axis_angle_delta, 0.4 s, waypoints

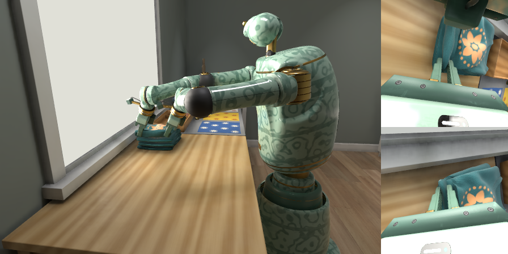R 705 -10 90, 35 -35 -87, -9 -94 34, 14. L 579 -2 91, 45 -34 -83, -8 -94 34, 14. Base. Camera 386 1055 419, 8 -96 -27, -100 -8 -1

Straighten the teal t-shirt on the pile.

right position: 0.1 1.0 0.2; rotation: 1.00 -0.07 0.00 3.5; gripper: 3.0
left position: 0.1 1.0 0.1; rotation: 0.98 -0.18 0.00 3.8; gripper: 3.0
base: 0.0 0.0 0.0
